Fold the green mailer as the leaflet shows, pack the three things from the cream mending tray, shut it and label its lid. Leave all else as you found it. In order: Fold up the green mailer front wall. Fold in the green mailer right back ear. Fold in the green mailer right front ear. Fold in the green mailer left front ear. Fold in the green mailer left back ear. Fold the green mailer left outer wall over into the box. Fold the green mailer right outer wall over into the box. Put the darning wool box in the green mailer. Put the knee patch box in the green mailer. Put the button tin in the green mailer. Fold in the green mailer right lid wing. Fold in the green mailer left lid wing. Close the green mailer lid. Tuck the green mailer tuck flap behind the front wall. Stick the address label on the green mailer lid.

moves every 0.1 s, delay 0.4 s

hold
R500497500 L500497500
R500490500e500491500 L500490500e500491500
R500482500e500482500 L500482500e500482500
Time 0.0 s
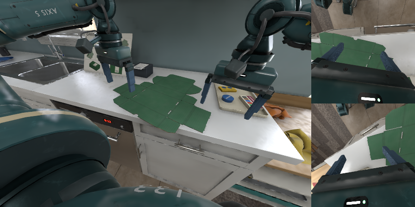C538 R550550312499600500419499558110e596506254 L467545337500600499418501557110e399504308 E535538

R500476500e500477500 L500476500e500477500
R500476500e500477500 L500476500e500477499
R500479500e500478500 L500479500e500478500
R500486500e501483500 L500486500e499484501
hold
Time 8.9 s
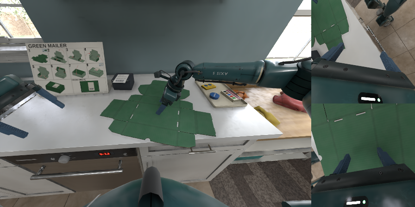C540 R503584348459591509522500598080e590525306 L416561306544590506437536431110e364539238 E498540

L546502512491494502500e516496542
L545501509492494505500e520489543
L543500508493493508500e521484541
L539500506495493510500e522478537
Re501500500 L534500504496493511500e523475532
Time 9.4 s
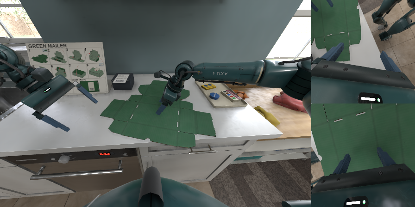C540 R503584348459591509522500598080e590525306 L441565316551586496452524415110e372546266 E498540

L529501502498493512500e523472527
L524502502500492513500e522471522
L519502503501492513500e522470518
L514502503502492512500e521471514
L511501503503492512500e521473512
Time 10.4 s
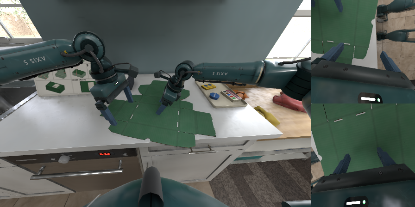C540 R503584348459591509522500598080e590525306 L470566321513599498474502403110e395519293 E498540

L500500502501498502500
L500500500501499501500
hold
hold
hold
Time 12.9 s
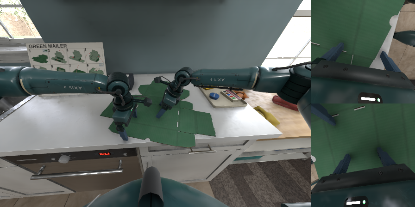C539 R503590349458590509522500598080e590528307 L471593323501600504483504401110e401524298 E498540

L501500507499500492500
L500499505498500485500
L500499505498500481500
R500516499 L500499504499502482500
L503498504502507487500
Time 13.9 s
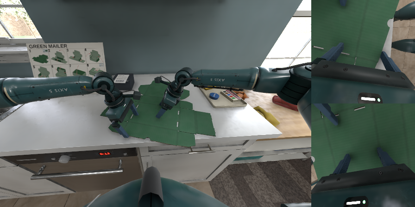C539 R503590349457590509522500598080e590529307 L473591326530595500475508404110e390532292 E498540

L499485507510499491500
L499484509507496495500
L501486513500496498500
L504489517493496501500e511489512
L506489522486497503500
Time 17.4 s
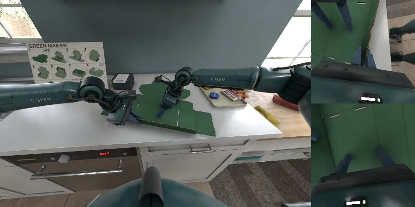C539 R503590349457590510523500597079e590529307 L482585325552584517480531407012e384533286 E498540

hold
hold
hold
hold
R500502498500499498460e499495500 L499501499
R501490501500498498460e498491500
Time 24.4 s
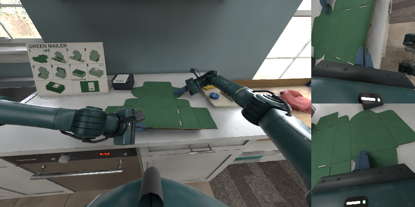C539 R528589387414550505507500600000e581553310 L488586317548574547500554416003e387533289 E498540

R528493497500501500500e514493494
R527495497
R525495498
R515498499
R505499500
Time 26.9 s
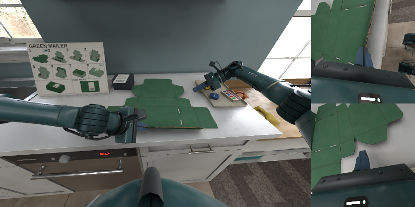C539 R554581383422562509512500599000e598544303 L489586317547575546498553415002e388533290 E498540

R461496487500497479500 L503498503483501500500
R460503486502498480500 L502498502488501500500
R460510487503498481500
R461514488504498481500 L501501500
R463515489504499482500 L501503500
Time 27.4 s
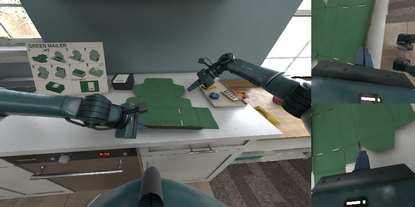C540 R540578378439579505507499600000e597536303 L489585318548582532497538407002e389528290 E498540

R477515493502499489500
R492515498 L500503500499500499500
R500515501500500500500
R499514500
R499514500
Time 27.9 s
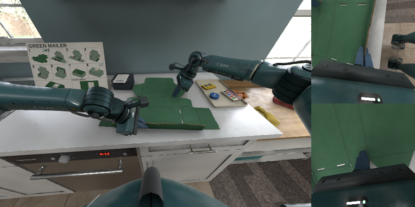C540 R522584372465593509503492600000e589529308 L490585318547583530497535406002e390528291 E498540

R499514500 L500501501498500500500
L500489504493500500500
R500511500 L500475507488500500500
L500466512485500500500
L501465515485499500500
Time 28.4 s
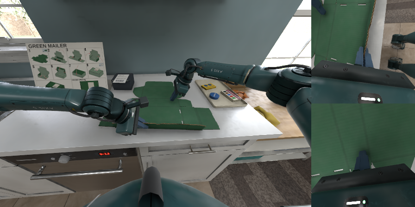C539 R521590372466594510503491600000e586532309 L490585319548583529497535406002e390528291 E498540

L501467519485499500500
L501468522485499500500
L501470526486499500500
L501473529486499500500e525490514
L501476532486499500500e528493515
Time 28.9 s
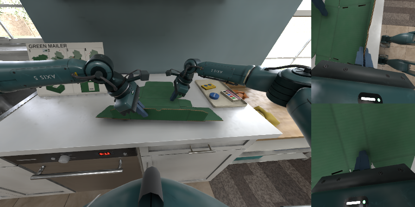C539 R521590372466593510503491600000e587532309 L490570324547588508496511401002e393523292 E498540

L501479533486499500500e533497517
L501484533487499500500e535499516
L501489528490499500500
L501499509498499499500
L500508488507498499500
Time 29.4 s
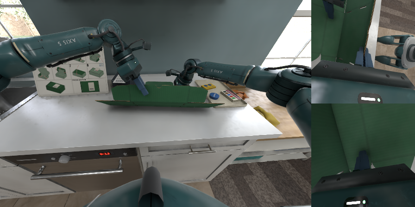C539 R521590372466593510503491600000e586532309 L490555338546587483496482402002e405519300 E498540

L500513476512499499500
L500517474513499499500
L500519475513499499500
R501509500 L499520476512500499500
R507495500499500501500 L499522479512500499500
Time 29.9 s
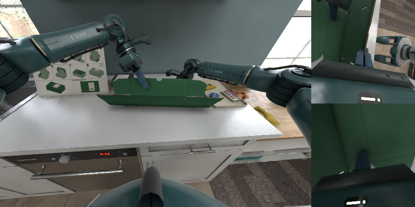C539 R521591372466593510503491600000e587532309 L490554340546587481497480402002e409519302 E498540

R516480500499500503500 L499524481512500500500
R529469502499501509500 L499527482512500500500e483502488
R539468504498501516500 L499531482513500500500
R545474506497502520500 L499531485513500500500
R546480507496502522500e524510485 L500529488513500500500
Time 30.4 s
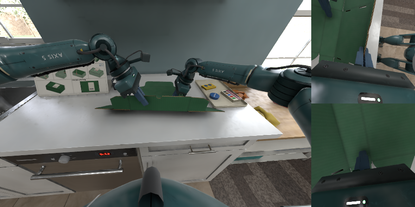C540 R524587371464593509503492600000e589531307 L490565327547588503497505400002e396521294 E498540

R543492511497502523500 L500523491513500500500
R538504517499502522500 L499519493513500500500
R526519519500503517500 L499517496512500500500
R513525517500503511500 L500514497512501500500
R504518511 L500512497512501500500
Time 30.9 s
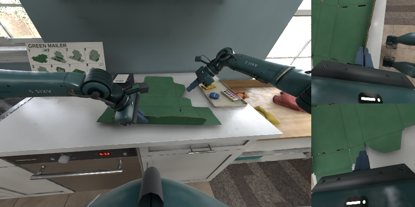C540 R547574375434575507508498600000e603535300 L490580319548584525498530405002e390524290 E498540

R501507504500500501500 L500510497510500500500
R500501501 L500510498504500500500
Le500501501
hold
hold
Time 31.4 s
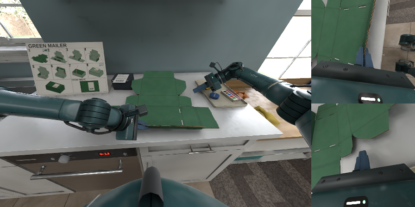C540 R554582382422562509512500599000e598544303 L490585318549576543498550414002e389529290 E498540

R490507505
R480513509
R474515510
R475513509
R475509506
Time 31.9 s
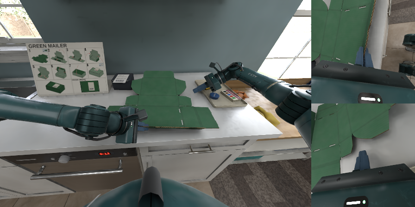C539 R553583383422562509512500599000e596545304 L490585317549574546498554416002e389530290 E498540

R475505504
R476502503501500500500
R477499502501500502500
R484486496501500508500
R492473488501500513500
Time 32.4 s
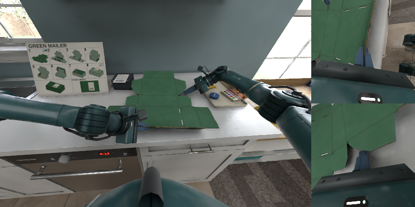C539 R539588387422562509511500599000e589547308 L490585317549574546498554416002e389529290 E498540

R498467480501500510500
R499468474
R499471469e534484478
R499475465
R498478462 L500509500497501501500
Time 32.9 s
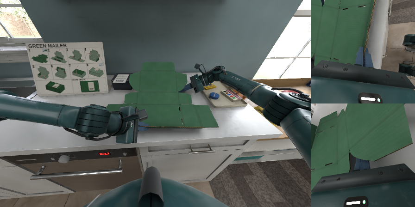C540 R533579382414551510511500599000e596548303 L490585317548574547499554416002e389530290 E498540

R497482460499499501500
R497488458
R497495457
R498503459
R498508468
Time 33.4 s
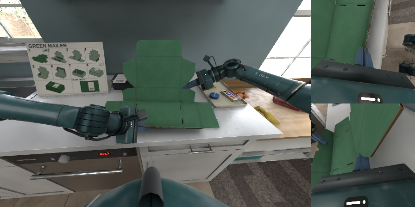C540 R532565363414550511512500599000e613541290 L490585317549574546498554416002e389530290 E498540

R499504494 L499509502
R500499521 L499510504
R500500539
R500507545e476500530
R500514545
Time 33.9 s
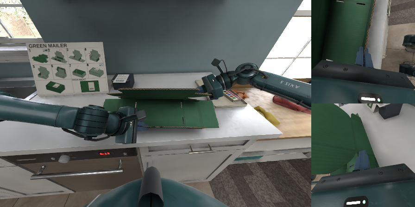C539 R532564346414550511512499599000e622541279 L490585317550573546498554416002e389530290 E498540

R502520543500499499500
R508527536500497496500
R514530528500495493500 L499509503496500501500
R517532516500495492500 L498509505487500501500
R516532505500496494500 L498508507478500502500
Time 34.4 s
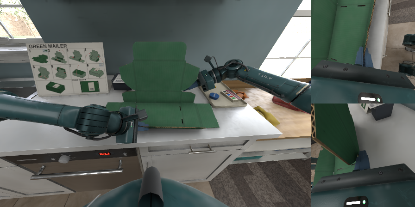C539 R532569368414550509510500599000e608543295 L490586317549574546498554416002e389530290 E498540

R514530496500498497500 L498508509473500502500
R510525491 L498509509473500502500
R506515493 L498509508474499502500
R502506495 L499510507476499502500
R502499489499499499500 L499510505484498501500
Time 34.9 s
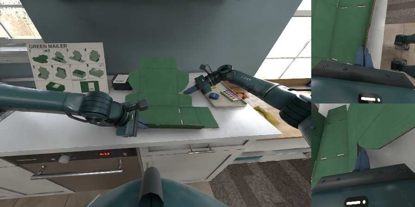C539 R539583375419558502503500600000e600546301 L490585319548582531497536407003e390526290 E498540

R503493479499499500500
R503491473499499502500
R500492472499500505500
R495493474500503508500 L499510501498498501500
R489492477500506509500
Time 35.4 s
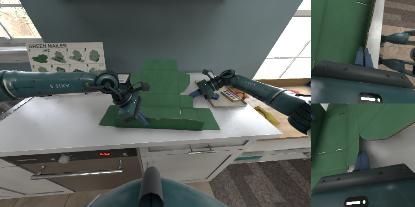C540 R543586370419559503503500600000e605548297 L490584322548588499496501400003e394527294 E498540

R483492482500509505500e517495479
R479493487500512500500
R476495492499514496500
R475497496498514494500
R474500501498514494500
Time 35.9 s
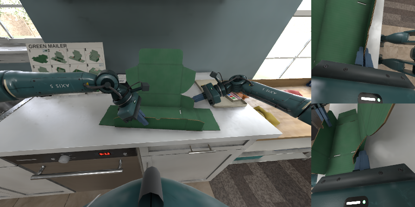C539 R539580356414549510511500599000e618548283 L490584322548588499496501400003e394527294 E498540

R474503505498513494500
R476507510498511494500
R478511515498510494500
R483515517498506495500
R487515517498502497500
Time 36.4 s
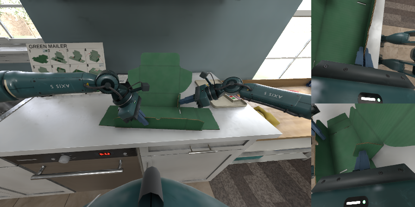C539 R526579354424558530536500593000e619540284 L490584322548588500497501400002e394527294 E498540

R494511512
R498503506
R505490504
R509477504501499501500
R510469502501498501500e507488492
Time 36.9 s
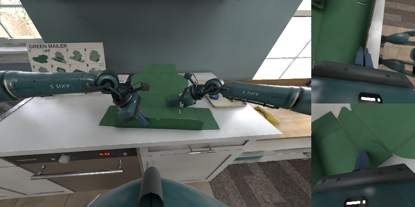C539 R518585361431564534544500590000e610538293 L490584322548588500497501400002e394527294 E498540

R509468497499496500500
R510467491499493500500
R512469484499490500500
R516478474500487502500
R518488466500485503500
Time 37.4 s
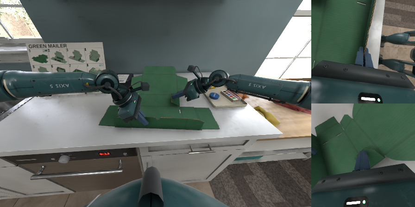C539 R521575362430563533543500590000e612535291 L490583322548588500497501400002e394526294 E498540

R521495461500483504500
R522497458500483504500
R521501456500486504500
R519505455500489503500
R516509453
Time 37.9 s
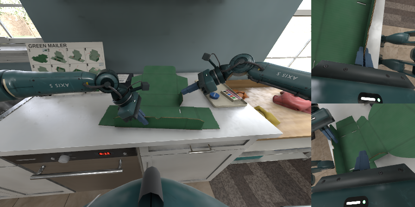C539 R530562348423561517522500598000e619534283 L490583322548588500497501400002e394527294 E498540

R512512454
R507521463499499500500
R503530472
R498537485
R494538495
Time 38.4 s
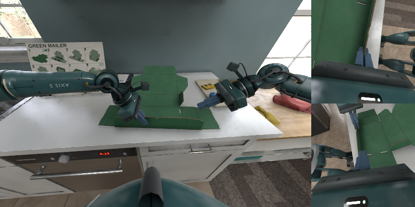C539 R540565322418557503503499600000e630538260 L490583322548588500497501400002e394527294 E498540

R495525500e500500506
R499509501500500500500
hold
R500501501
R500501503
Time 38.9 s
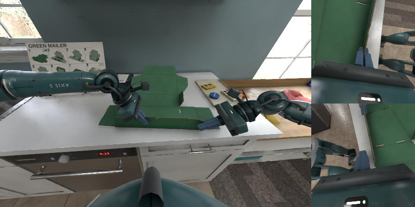C539 R540580314418557502502500600000e632540255 L490583322548588500497501400002e394527294 E498540

R504500512
R507500522500501500500
R505501528
R499501528
R492501527
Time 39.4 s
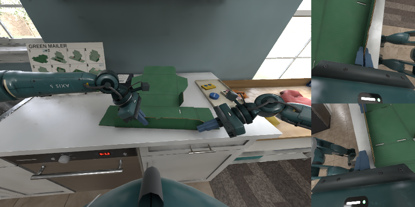C539 R540581316418557502502500600000e631540256 L490584322548588500497501400002e394527294 E498540

R487501525
R481501521
R477501516
R474500509
R473500503
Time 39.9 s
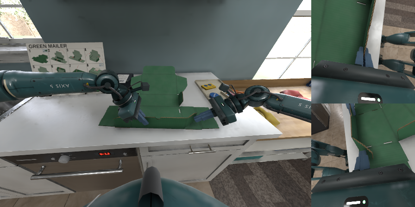C539 R539581329418557502503500600000e627542268 L490584322548588500498501400002e394527294 E498540

R473500496
R475501491
R479501484
R484500481e501495499
R491500487
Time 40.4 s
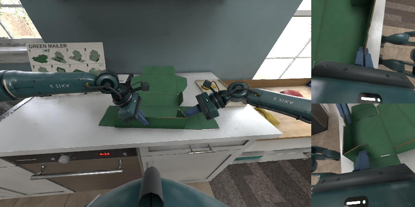C539 R525581332418557503503500600000e622542278 L490584322548588500497501400002e394527294 E498540

R498499497
R504491507
R509480515499500502540
R511474515498501506540
R510472511496500509540
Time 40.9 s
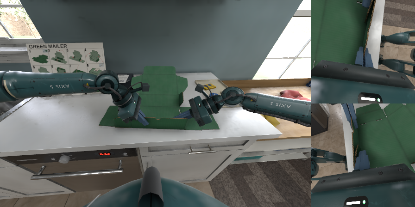C539 R519581326418557503504500600000e622541278 L490584322548588500497502400002e394527294 E498540

R507473512495500512540
R506476517494501514539
R505483520495502513500
R503491520496502510525
R501497515497501506500
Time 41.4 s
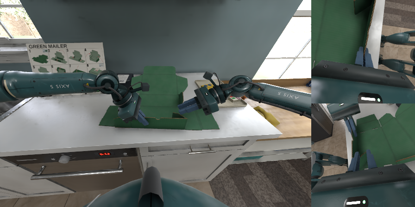C539 R523569331413549501504504600026e623541277 L490584322548588500497501400002e394527294 E498540

R501499511497500504520
R502498517496501506500
R503497527495502509516e491507512
R503497532494502511500e487508517
R503497533494502512517
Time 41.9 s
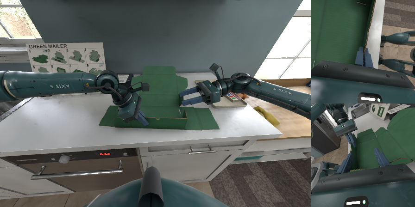C539 R525563340405532499504514599073e621545280 L490584322548588500497501400002e394527294 E498540

R503504529495502510500
R502513523496502507512
R501521514
R500523506 L499510500499499501500
R500515495500500500500 L498510499503500501500
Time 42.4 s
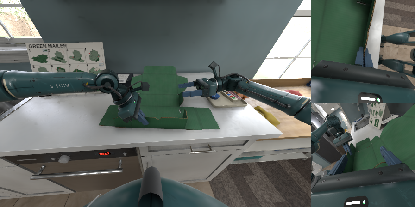C539 R527560354401515500503523597102e616548286 L490584322548588500497501400002e394527294 E498540

R499504485 L498510498507500501500
R499498481500501501500 L498510499505500501500
R498498481500501502500 L498510500501500501500
R498501480501500502500
R498504479502500502500
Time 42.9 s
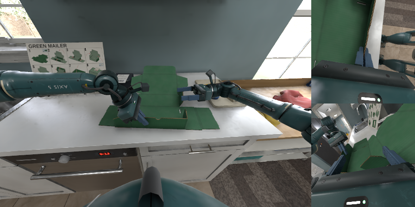C540 R527569357401510501503526597110e611554289 L490584322548588503497506400002e394526294 E498540

R498507479504500502500
R498509480507500502500
R498511482509500502500
R498511486510500502500e505503490
R498509493508499501500
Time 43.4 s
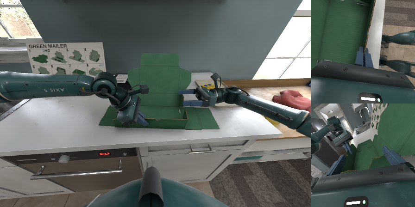C539 R527567345400505503504518598110e619555280 L490584321548587507496510401002e392526293 E498540

R498507500504499500487
R498505504502499499500
R499504505501500499463
R499503504
hold
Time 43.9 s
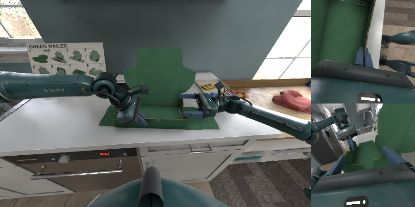C539 R526570339400501504504502600110e621557275 L490584321548587507496510401002e392526293 E498540

R498505501
R497509501500500500500
R496513501
R497516501501500499500 L498510501498500501535
R498517501 L498508501
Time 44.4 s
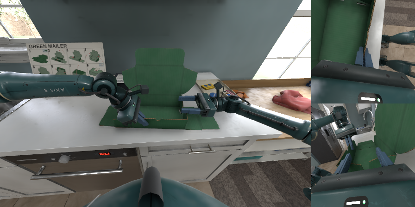C539 R525571340400501504504500600072e620558276 L490584321548587507496510401002e392526293 E498540

L499505501
L500497502499500500500
L498496502
L487496503498500501500
L474496503497500502500
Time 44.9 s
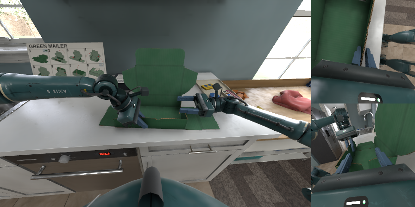C539 R524571341400499503503498600071e620559277 L489586321548588505496508400023e393527293 E498540

L466497504496500503500e482499483
L463497504496500503500e483498482
L464498504497500503500
L466500504497500502500
L470501506
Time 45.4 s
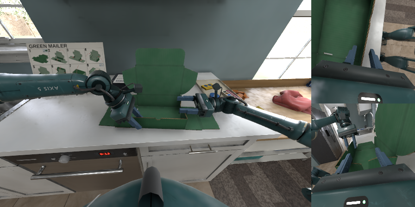C539 R524571341400499503503498600071e620559277 L480584322545589502496504400037e388527288 E498540

L476502506499500501500
L485501504
hold
hold
hold
